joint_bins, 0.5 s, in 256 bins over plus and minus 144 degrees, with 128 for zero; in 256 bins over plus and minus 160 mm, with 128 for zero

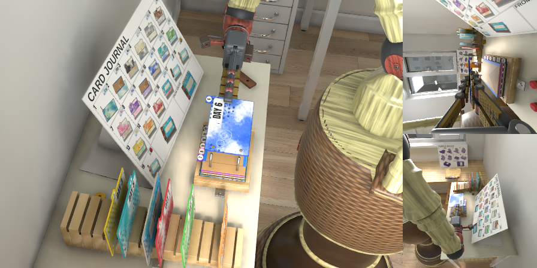R joints 21 34 36 99 50 88 97, 389 91 931, -30 94 -15, 8 -14 -99, 2. Torso joints 220. Camera 99 953 1876, 24 -59 -77, -90 -43 5

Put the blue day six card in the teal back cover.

127 128 128 129 129 127 128 0 128
